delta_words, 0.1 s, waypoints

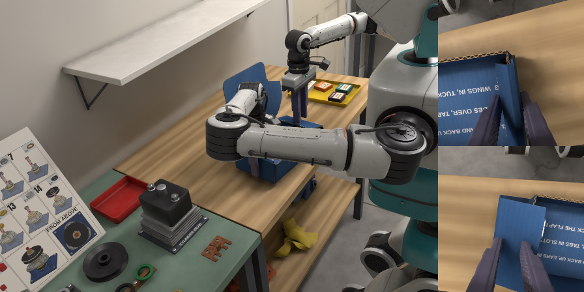R 174 669 1109, -1 100 0, -67 -1 -74, 28. L 15 726 925, 0 100 0, -67 0 -74, 29. Base. Camera 761, -8 56 83, 99 15 0

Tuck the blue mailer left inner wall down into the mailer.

R left 1 down 19 near 1 tipaway 0 open 1 L left 2 up 58 tipaway 0 close 1 B500500500
